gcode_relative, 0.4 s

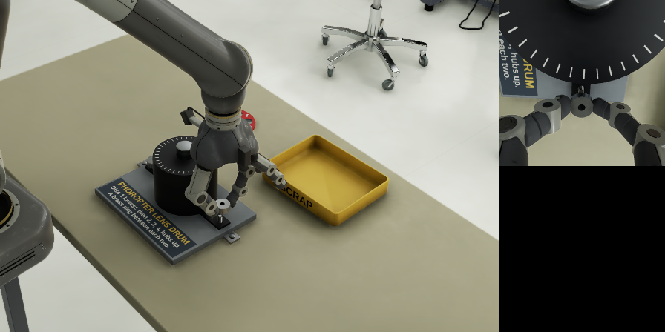R 393 -263 70, 0 0 -100, 99 -12 0, 22, tips 0 -24 176, 30 113 166, 0 21 178, -30 113 166. Camera -417 -1040 1043, 59 52 -62, 68 -73 3

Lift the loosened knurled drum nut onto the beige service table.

G91 G1 X-1.1 Y-60.2 Z12.4 A0.0 B0.0 C0.0 S7.0
M100 (index) 0.0 -9.7 5.6
M100 (ring) 0.0 -9.7 5.6
